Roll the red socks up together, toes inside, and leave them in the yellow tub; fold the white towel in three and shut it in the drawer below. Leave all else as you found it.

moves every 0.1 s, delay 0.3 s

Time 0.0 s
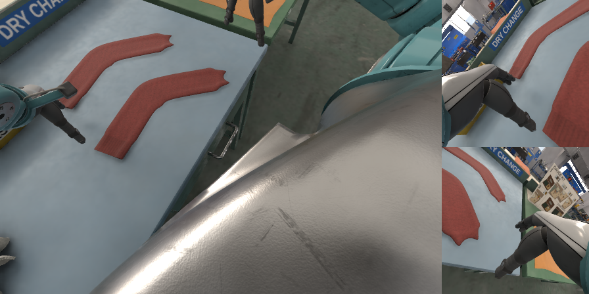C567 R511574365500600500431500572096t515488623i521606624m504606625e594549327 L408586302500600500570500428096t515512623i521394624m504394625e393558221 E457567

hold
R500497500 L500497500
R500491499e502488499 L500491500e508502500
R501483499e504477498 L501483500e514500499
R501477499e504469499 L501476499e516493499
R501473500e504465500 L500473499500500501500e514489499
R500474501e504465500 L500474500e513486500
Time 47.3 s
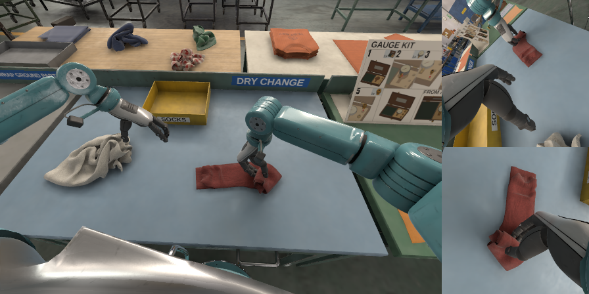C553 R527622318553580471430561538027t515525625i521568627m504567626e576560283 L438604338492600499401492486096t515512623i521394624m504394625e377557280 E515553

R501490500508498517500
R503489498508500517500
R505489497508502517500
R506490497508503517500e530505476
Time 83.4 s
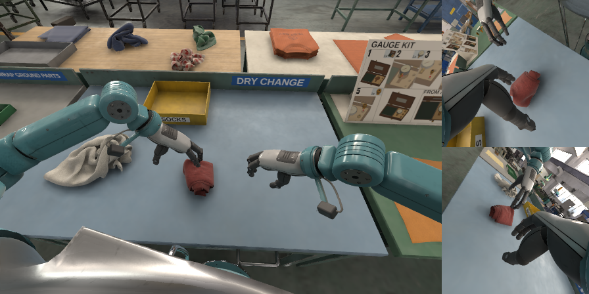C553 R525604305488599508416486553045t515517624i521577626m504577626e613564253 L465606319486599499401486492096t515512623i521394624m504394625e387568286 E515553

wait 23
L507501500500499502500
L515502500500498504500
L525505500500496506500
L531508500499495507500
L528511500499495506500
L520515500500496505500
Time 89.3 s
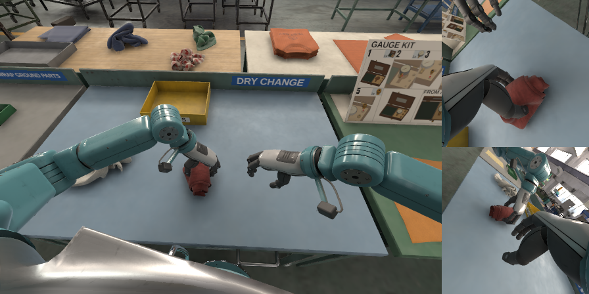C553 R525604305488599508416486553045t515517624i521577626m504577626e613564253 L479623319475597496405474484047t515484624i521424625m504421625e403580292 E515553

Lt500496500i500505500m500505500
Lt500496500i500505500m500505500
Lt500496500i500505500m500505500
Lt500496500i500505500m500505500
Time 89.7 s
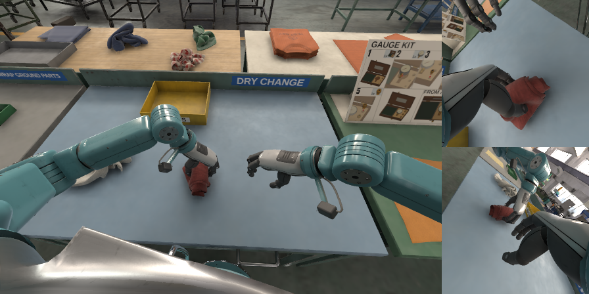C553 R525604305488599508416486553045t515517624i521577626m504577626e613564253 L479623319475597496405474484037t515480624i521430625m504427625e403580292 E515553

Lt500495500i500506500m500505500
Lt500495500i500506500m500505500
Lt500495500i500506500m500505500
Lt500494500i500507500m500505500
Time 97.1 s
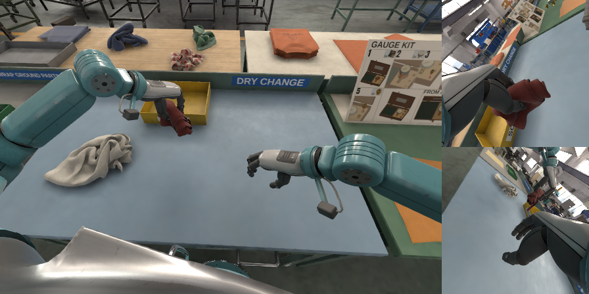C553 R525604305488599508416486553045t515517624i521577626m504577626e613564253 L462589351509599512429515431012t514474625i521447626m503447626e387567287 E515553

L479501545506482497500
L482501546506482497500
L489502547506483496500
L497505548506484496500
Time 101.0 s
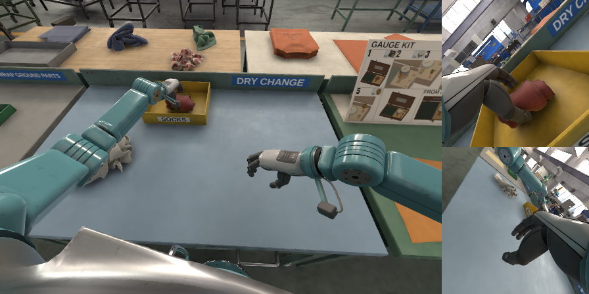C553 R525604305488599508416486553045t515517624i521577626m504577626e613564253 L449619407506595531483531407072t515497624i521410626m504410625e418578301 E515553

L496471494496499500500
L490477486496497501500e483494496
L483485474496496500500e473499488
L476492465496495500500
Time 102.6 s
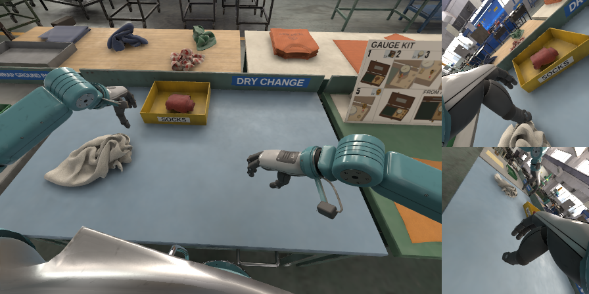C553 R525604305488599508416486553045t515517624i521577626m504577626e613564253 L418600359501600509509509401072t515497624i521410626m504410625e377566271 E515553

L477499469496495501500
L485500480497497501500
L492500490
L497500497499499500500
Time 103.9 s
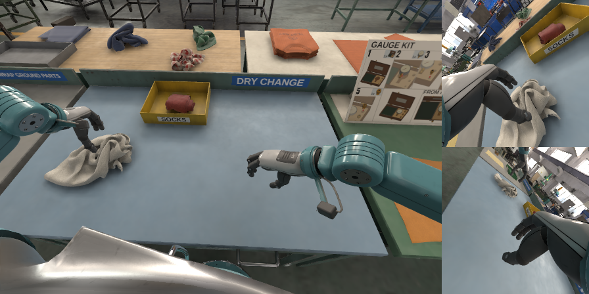C553 R525604305488599508416486553045t515517624i521577626m504577626e613564253 L403599335500600500521500402070t515496624i521411626m504411625e373568249 E515553

L507510493502514508500t500491500i500511500m500505500
L507510492502515508500t500492500i500506500m500505500
L506510492502515508500t500497500i500503500m500503500
L507510492502515507500t500500499m500501500
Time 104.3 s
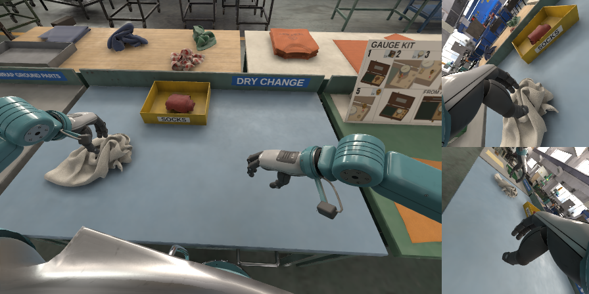C553 R525604305488599508416486553045t515517624i521577626m504577626e613564253 L405602333491600502505503400041t515482625i521426626m504427625e373568246 E515553

L507510492501515508500t500496499i500504499m500502499
L507510492501515508500t500498500i500501500m500501500
L507510493502515508500t500498500i500502500
L506511492502515507500t500495499i500503499m500502500
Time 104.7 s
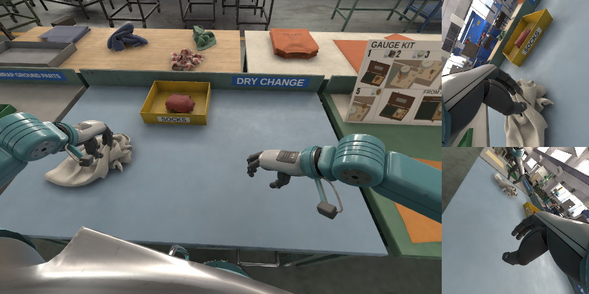C553 R525604305488599508416486553045t515517624i521577626m504577626e613564253 L408606330481598508483505402029t515476624i521432626m504432625e372567241 E515553

L506511492502514507500t500500501i500499500m499500500
L506510492501514507500t500501500
L506509493501513507500m500499500e496491498
L505507495501510506500t500501500e496492499
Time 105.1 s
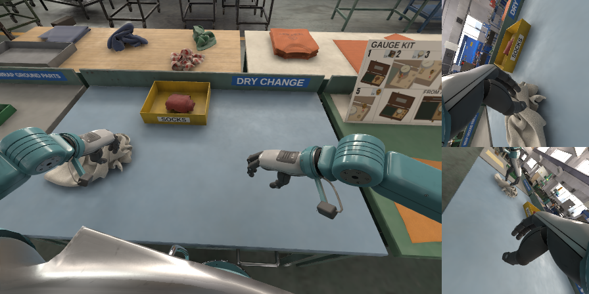C553 R525604305488599508416486553045t515517624i521577626m504577626e613564253 L410611327472595516461504408024t515473624i521435625m504433625e372565238 E515553

L503505496501507504500i500499500
hold
hold
hold
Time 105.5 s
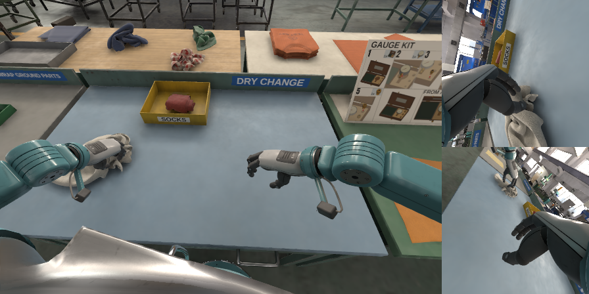C553 R525604305488599508416486553045t515517624i521577626m504577626e613564253 L412614324466591522446501416025t515473624i521433625m504432625e371563236 E515553

hold
hold
hold
L500499501
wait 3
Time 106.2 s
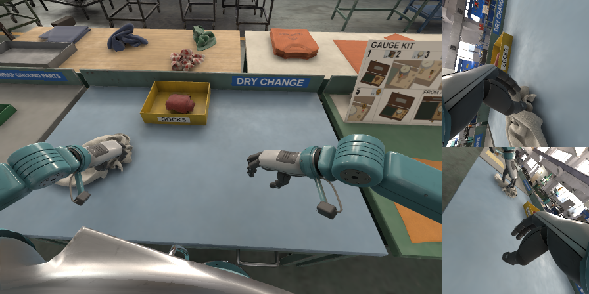C553 R525604305488599508416486553045t515517624i521577626m504577626e613565253 L413615324465591524442500418026t515474624i521433625m504432625e370562236 E515553

L500503500
L499506501
L498510501
L497513502
L496516503
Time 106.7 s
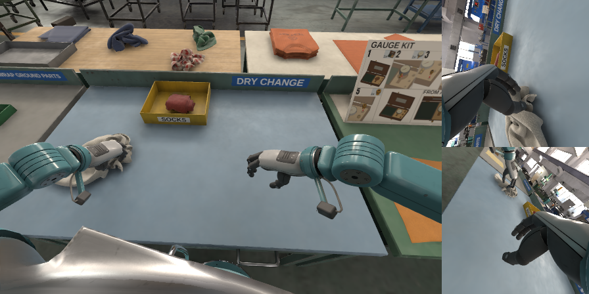C553 R525604305488599508416486553045t515517624i521577626m504577626e613565253 L413616324465591524442500418026t515474624i521433625m504432625e370562236 E515553

L496517503
L496516503
L496515502
L497511502
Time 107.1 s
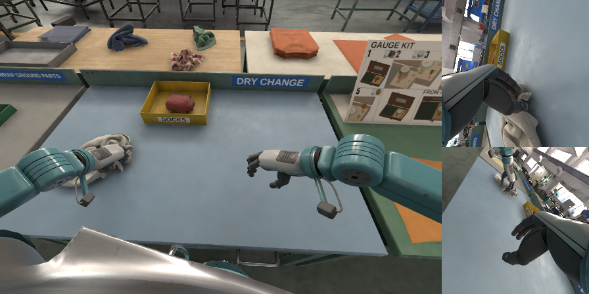C553 R525604305488599508416486553045t515517624i521577626m504577626e613565253 L411621325465591524442500418026t515474624i521433625m504432625e371564237 E515553

L499507501
L499504500
hold
hold
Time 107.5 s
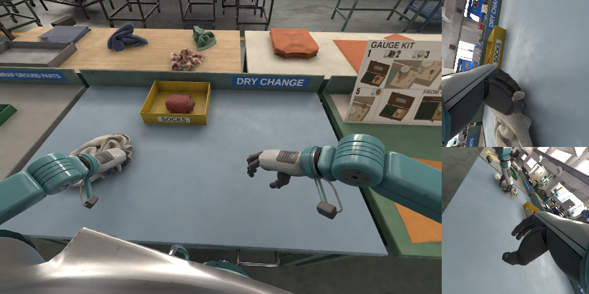C553 R525604305488599508416486553045t515517624i521577626m504577626e613565253 L410627326465591524442500418026t515474624i521433625m504433625e372566237 E515553

hold
L500501501t500495500i500505500m500504500
hold
Lt500495500i500505500m500504500
L500501500t500496500i500506500m500504500
Lt500496500i500506500m500504500
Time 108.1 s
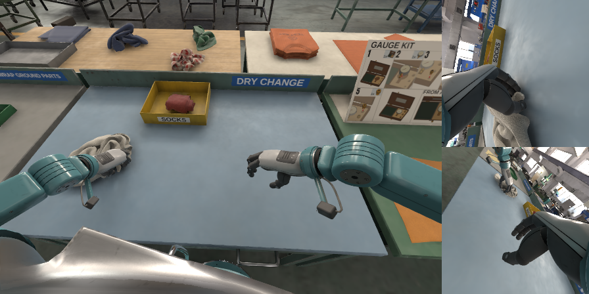C553 R525604305488599508416486553045t515517624i521577626m504577626e613565253 L410627326465591525442500418024t515473624i521433625m504433625e372567237 E515553

Lt500496500i500506500m500504500
Lt500496500i500506499m500504500
Lt500495500i500507499m500504500
Lt500495500i500506500m500505500
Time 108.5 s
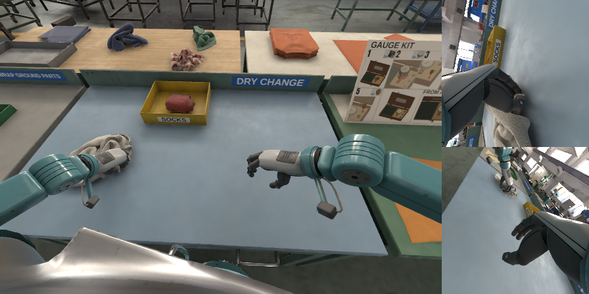C553 R525604305488599508416486553045t515517624i521577626m504577626e613565253 L410627326465591525442500418013t515467624i521440626m504439625e372567237 E515553

Lt500495500i500505500m500505500
Lt500494500i500506499m500506500
Lt500497499i500506498m500507499
Li500506498m500507499
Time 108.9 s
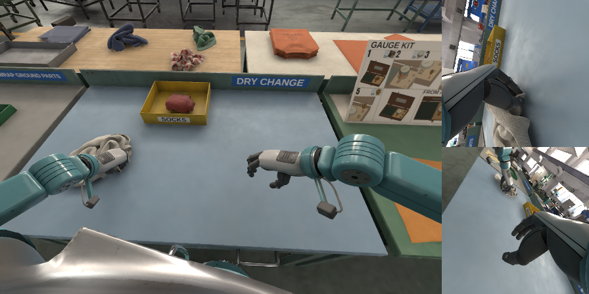C553 R525604305488599508416486553045t515517624i521577626m504577626e613565253 L410627326465591525442500418004t515463625i521446626m504442626e372567237 E515553

Li500503499m500508498
Lt500491498i500504499m500503498
Lt501486497i499506498m501503498
Lt501483495i499508497m501504497
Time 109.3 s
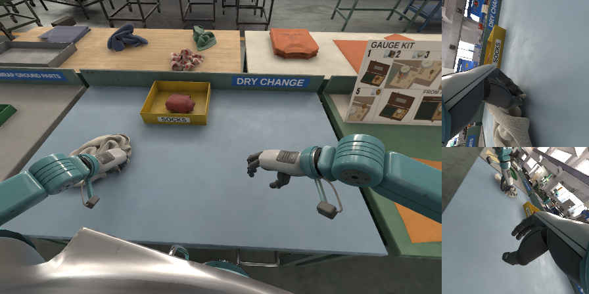C553 R525604305488599508416486553045t515517624i521577626m504577626e613565253 L410627326465591525442500418002t515465626i521449626m504447627e372567237 E515553

Li499509497
Lt501484495
hold
L501501501m500506497
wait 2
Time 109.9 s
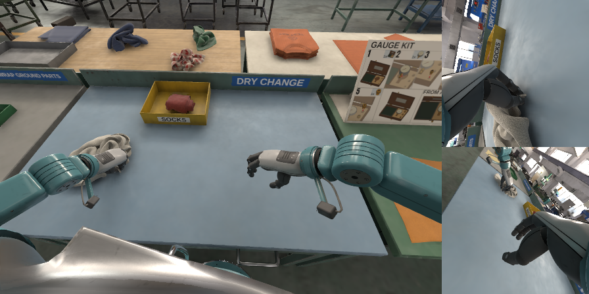C553 R525604305488599508416486553045t515517624i521577626m504577626e613565253 L410627326465591525442500418001t515464626i522450626m504447626e372567237 E515553

L500501501
hold
L501501501
hold
hold
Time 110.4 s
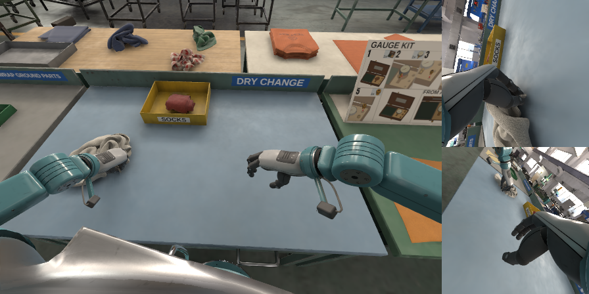C553 R525604305488599508416486553045t515517624i521577626m504577626e613565254 L410627326465591524443500418000t515464626i522450626m504448626e372567237 E515553

hold
R502500501499502501500t500503500i500498500m500499500 L503496501
R504500502498505503500t501507499i500495499m500497499 L506491502
R508500503497509506500t500502500i500498500m500499500 L512483503500500498500t500485495i499507497
R510501504497512508500m500498500 L519477504499500496500t500488497i499505498m501503499
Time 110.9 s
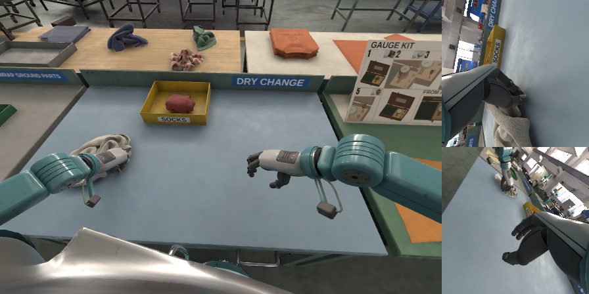C553 R525604305488599508416486553045t515517624i521577626m504577626e613565254 L410627326465591524443500418000t515464626i522450626m504448626e372567238 E515553

R512500505496514509500m500499500 L529474507498500492500t500489497
R512501505495515510500 L536475509498500488500
R513501505496515510500 L541475510497500485500e500499529
R513501505496515510500 L544475511496501484500t500488497e502500532
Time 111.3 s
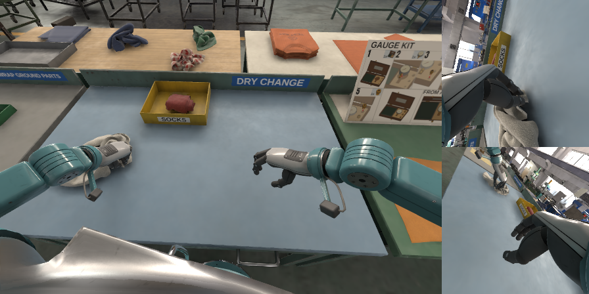C553 R528604307480598505426481565040t515520624i521574626m504575625e615566250 L417620328469592524443502418000t516464626i522450625m504449626e372566241 E515553

R513500505496515510500 L545475511496501483500t500487496i499506498e506504531
R513500505495515510500 L544475511497500483500t500486496m500504498e511510528
R513501504495515511500 L544474511497500483500t501485495i499507497e515515527
R513501505496515511500 L544474511497501483500t501484495i499508497e519519527
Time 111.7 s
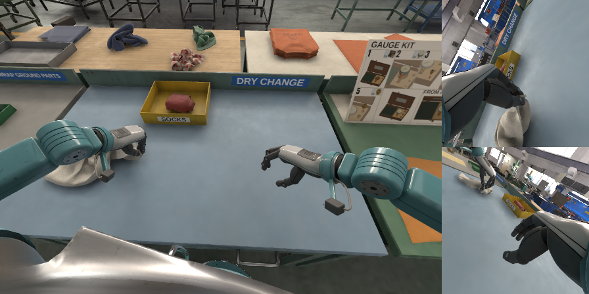C553 R533604309467594505446477581040t515520624i521574626m504574625e618567242 L435609332490598519443510418000t515464626i522450625m504448626e372566253 E515553

R513501505496515510500 L544474511497501483500t501486496
R512501504496515510500 L544474511496500483500t500487496i499508497
R512501504496515510500 L544473510496500483500t500490497i499506498m500503499
R512501504495515510500 L543474510497500484500
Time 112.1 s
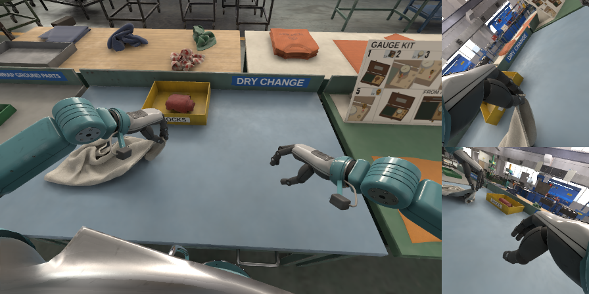C553 R538604311454588507469476592040t515519624i521574626m504574625e620569235 L455598337514598515447520418000t515463626i522449626m504449626e378572265 E515553

R513501505495515510500 L539473510498500486500
R513501504495515510500 L536471509498500487500
R513501504496515510500 L533469508498500488500
R512501504496515510500 L530468507498500489500
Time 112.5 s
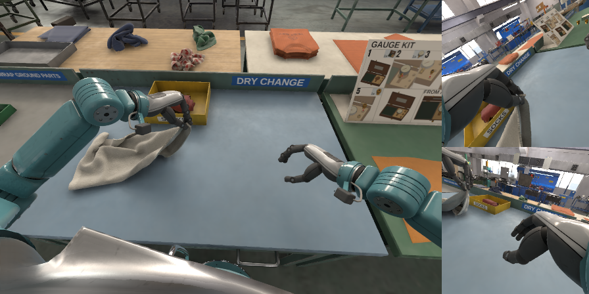C553 R542604313443581512493481598040t515519624i521574626m504574625e620571229 L474587341536593510452528417000t515463626i522449626m504449626e390580277 E515553

R511501504495515510500 L529468507498500490500
R511501504495515510500 L529468507498500491500
R511501504496515509500 L529468507499500491500
R510501503496513508500 L529469506499500491500
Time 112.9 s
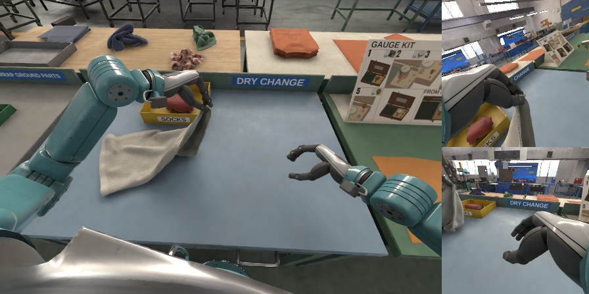C553 R547604315435573520517488598040t515519624i521574626m504574625e619575224 L488573345551586507457533416000t515463626i522449626m504449626e402583287 E515553

R508501502497510507500 L528470506498500491500
R505501502498507505500e498502496 L525472506498500491500
R502500501 L519478505499500493500t500488497i499507498
L513486503500500496500
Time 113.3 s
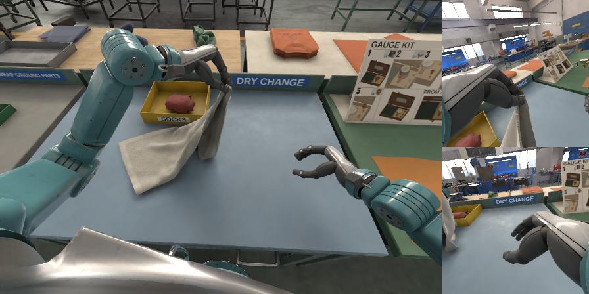C553 R552604317431566529537498593040t515519624i521574626m504574625e616579219 L501560348562579505462536415000t515463626i522449626m504449626e414582297 E515553

L506493501500500498500t501486496i499508497
R500500500 Li498509497m501504498
Lt500489497i498507498m500503499
L500500500t500490497
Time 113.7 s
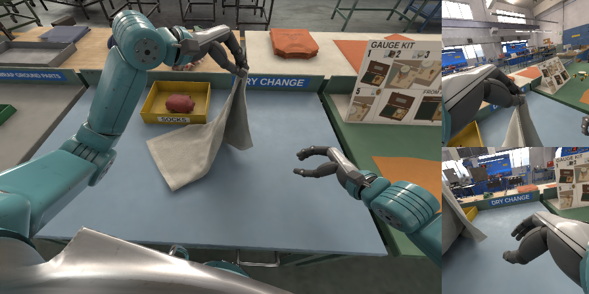C553 R553604318430565531541500591040t515519624i521574626m504574625e615580219 L508552350568573504464537414000t515462626i522448626m504449626e423579302 E515553

hold
B494496505
Li500506498 B484487515
B473477527
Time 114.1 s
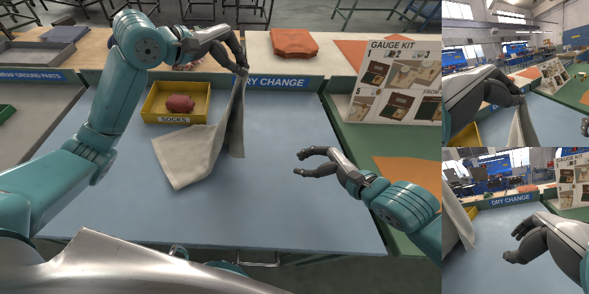C553 R553604318430565531541500591040t515519624i521574626m504574625e616580219 L508551350568573504465538414000t515463626i521449626m504449626e423579302 E515553

B464468535
B459464540
B458463542
B460465540
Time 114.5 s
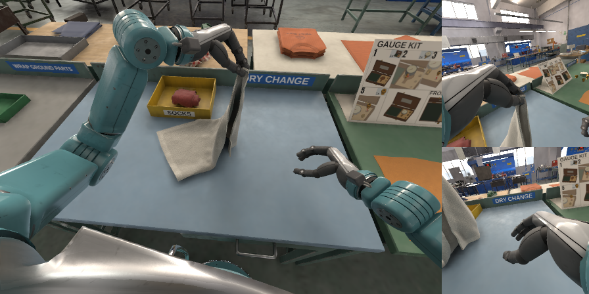C553 R553604318430565531541500591040t515519624i521574626m504574625e615579219 L509552350568573504465538414000t515463626i522449626m503449626e424579305 E515553

B466470533
B475478524
B487489513
hold
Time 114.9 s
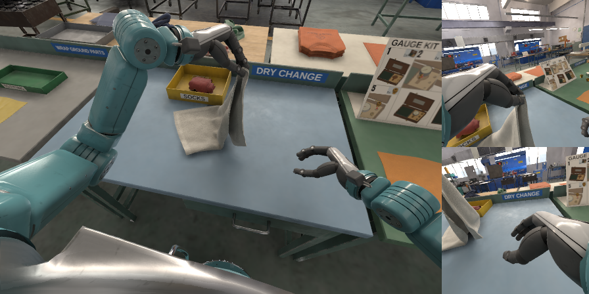C553 R553604318430565531541500591040t515519624i521574626m504574625e616580219 L508551350568573504465538414000t515463626i522449626m503449626e423579303 E515553

hold
hold
hold
hold
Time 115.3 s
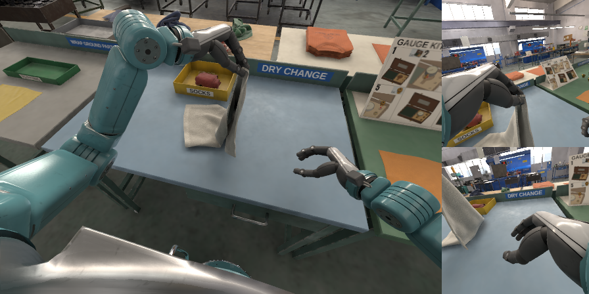C553 R553604318430565531541500591040t515519624i521574626m504574625e616580218 L508552350568573504465538414000t515463626i522449626m503449626e423579302 E515553

hold
hold
hold
hold
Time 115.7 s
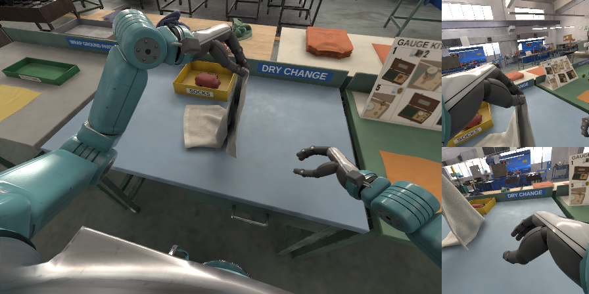C553 R553604318430565531541500591040t515519624i521574626m504574625e615580219 L508551350568573504465538414000t515463626i522449626m503449626e423579302 E515553

hold
hold
hold
hold
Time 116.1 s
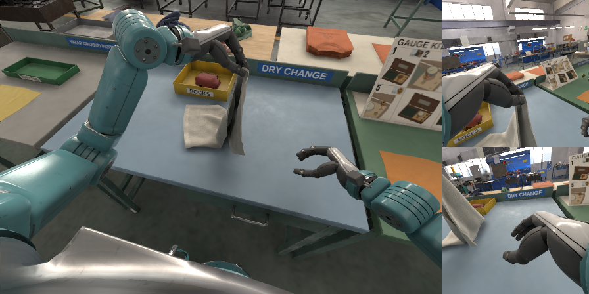C553 R553604318430565531541500591040t515519624i521574626m504574625e616580219 L508551350568573504465538414000t515463626i522449626m503449626e423579302 E515553

hold
hold
hold
R499500500t500501500i500498500
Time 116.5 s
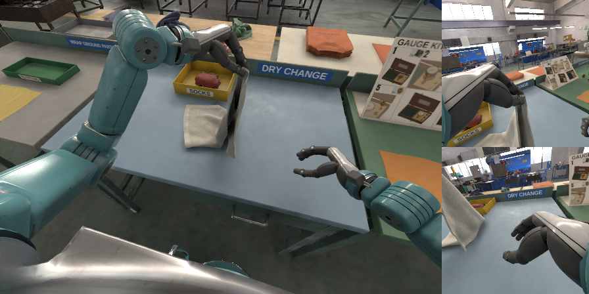C553 R553604318430565531541500591040t515519624i521574626m504574625e616580219 L508552350568573504465538414000t515463626i522449626m503449626e423579302 E515553

R493502501501501501500t500502500
R485506503501503502500t500506499i500496499m500498500
R473511506502506503500t500501500i500499500m500500501
R462514508503507504500t500504500i500496500m500499500
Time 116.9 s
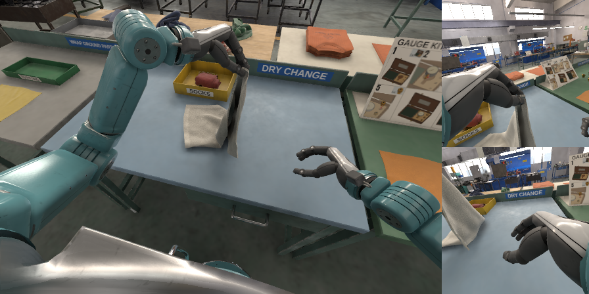C553 R552604318430564532541500591039t515520624i521573626m504574625e615580219 L508552350568573504465538414000t515463626i522449626m503449626e423579302 E515553

R455517510504508505500t500499500i500501500m500498500
R453518510504509506500i500501500
R454517509503510506500e438531498
R457515509503509505500
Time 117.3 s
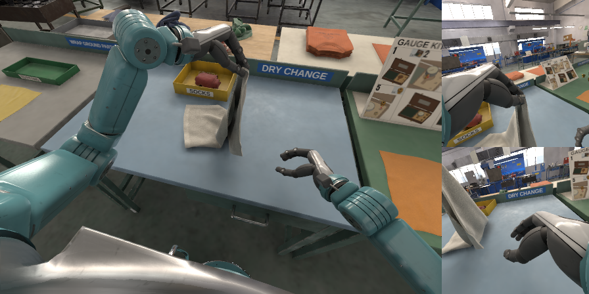C553 R539609321430560539549500587033t515524624i521570625m504573625e604591220 L508552350568573504465538414000t515463626i522449626m503449626e423579302 E515553

R467512507503506503500
R478508504502504502500
R490504502
hold
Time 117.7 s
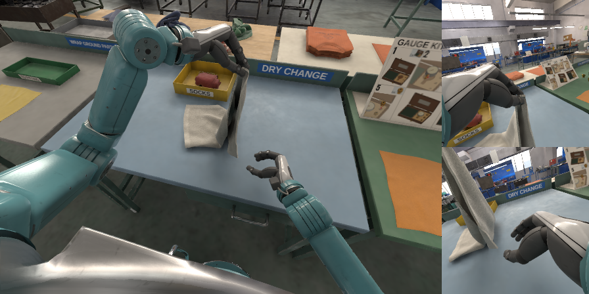C553 R521615325431552551559500580034t515522624i521572625m504571625e578605219 L508552350568573504465538414000t515463626i522449626m503449626e423579302 E515553

hold
hold
hold
hold
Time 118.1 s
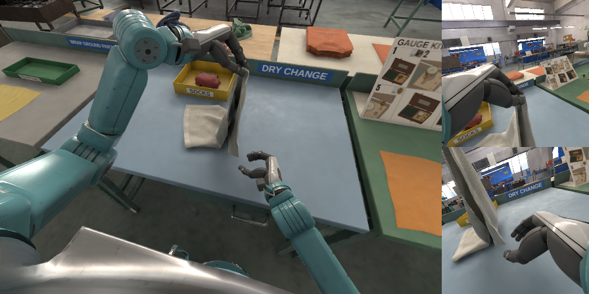C553 R517617326432550553561500579034t515522624i521572625m504571625e569607218 L508552350568573504465538414000t515463626i522449626m503449626e423579302 E515553

hold
R500501502
R499503505
R498504509
R496504512
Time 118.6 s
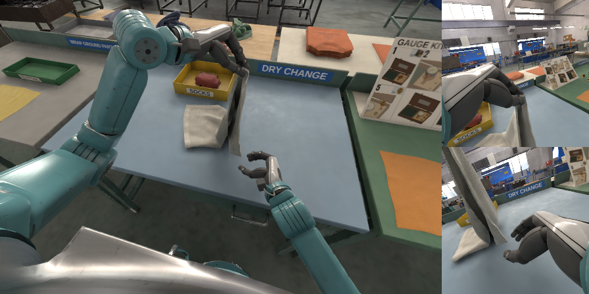C553 R517617326432550553561500579034t515522624i521572625m504571625e570607218 L508552350568573504465538414000t515463626i522449626m503449626e423579302 E515553

R494503512
R491502510
R489501509
R488501509
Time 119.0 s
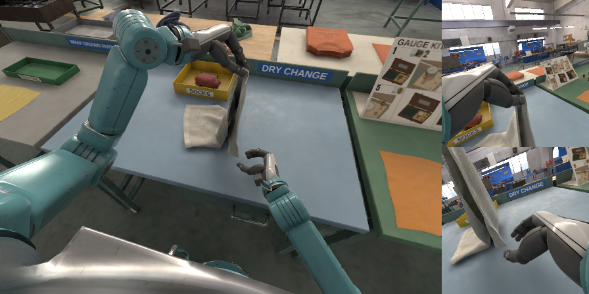C553 R516618330432550553561500579034t515522624i521572625m504571625e568607221 L508552350568573504465538414000t515463626i522449626m503449626e423579302 E515553

R489500509
R490500508
R492500506e495500507
R495500503e497500505
